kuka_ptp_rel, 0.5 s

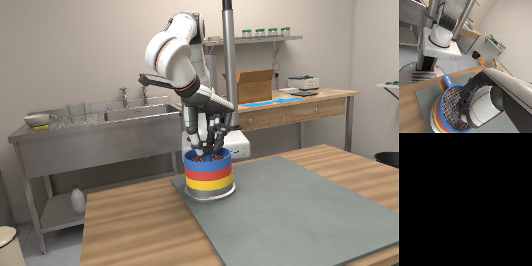R joints 9 32 76 -27 130 166, 562 -25 137, -1 -1 -100, -73 68 0, 28, tips 22 42 176, 33 92 178, 9 91 177, -14 61 79, -31 59 72. Torso joints 505. Base. Camera 1316 -67 379, -97 3 -25, 6 99 -8

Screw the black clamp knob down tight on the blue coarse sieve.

PTP_REL {A1 -0.68, A2 0.52, A3 -0.85, A4 -2.61, A5 1.89, A6 -3.51}
GRIP(32.1)
SET_thumb({thumb_x -1.7, thumb_y -12.0, thumb_z 2.6})
SET_index({index_x 1.1, index_y 8.3, index_z 1.6})
SET_middle({middle_x -0.3, middle_y 5.5, middle_z 1.6})
